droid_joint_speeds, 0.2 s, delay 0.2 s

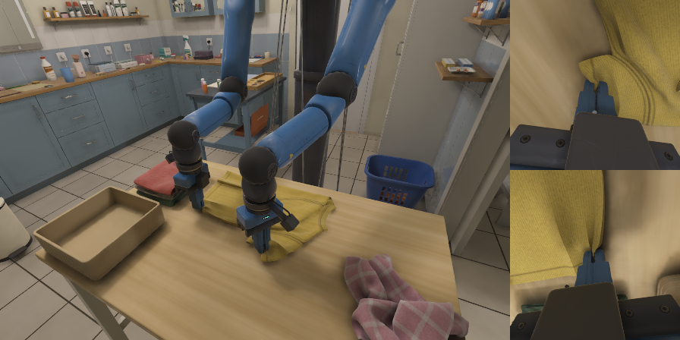R joints -8 16 75 0 -91 -82, 532 -151 815, 1 0 -100, 100 0 1, 3. L joints -14 30 54 0 -84 -108, 590 90 814, 1 0 -100, -85 52 -1, 6. Torso joints 740. Base. Camera 951 287 1284, -74 -42 -53, -46 88 -5

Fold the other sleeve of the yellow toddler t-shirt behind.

[-0.01, -0.07, 0.16, -0.01, -0.04, 0.01, 1.00, -0.01, -0.14, 0.39, 0.00, -0.19, 0.09, 1.00, 0.000, 0.000, 0.000, 0.00]
